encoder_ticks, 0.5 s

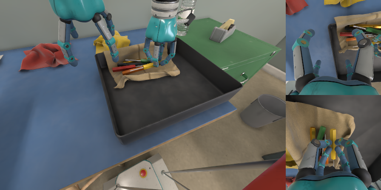R joints 52 50 -63 110 68 -88 -67, 400 -211 43, -1 0 -100, -70 71 1, 14, tips 0 -14 122, 14 0 123, 0 14 122, -15 0 122. L joints 83 16 -77 91 -113 86 35, 430 -39 121, 25 -1 -97, 52 -84 14, 115, tips 0 64 124, 64 0 124, 0 -64 124, -63 0 125. Torso joints 467. Base. Head -26 52. Camera 145 -33 253, 56 -27 -78, -44 -90 0
2644,2613,1333,3301,2823,1048,1284,14,0,-14,122,14,0,123,0,14,122,-15,0,122,2992,2225,1170,3083,764,3023,2444,115,0,64,124,64,0,124,0,-64,124,-63,0,125,467,0,0,2048,1755,2635

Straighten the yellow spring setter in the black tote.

2640,2634,1340,3326,2831,1043,1288,0,0,-5,117,-4,0,113,0,-3,113,3,0,113,2990,2196,1167,3036,761,3011,2440,82,0,51,124,44,0,123,0,-42,123,-45,0,123,467,0,0,2048,1755,2635
